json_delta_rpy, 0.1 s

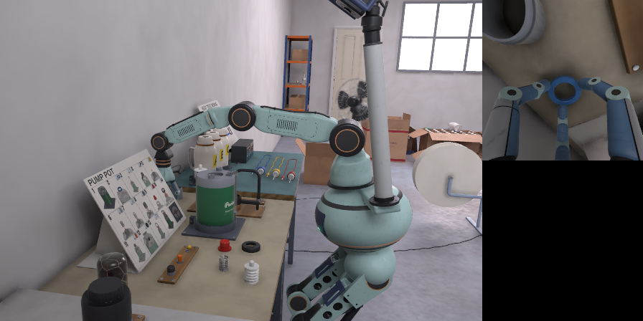R 650 -155 25, 1 0 -100, -32 95 0, 50, tips 0 -31 147, 32 18 147, -28 16 147. Base. Camera 318 1403 582, 1 -97 -24, -100 -2 2

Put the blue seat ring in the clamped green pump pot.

{"arm": {"position": {"x": 0.1, "y": -0.2, "z": 17.8}, "rotation": {"roll": -0.8, "pitch": -2.2, "yaw": -1.7}, "grip": 0.25}}
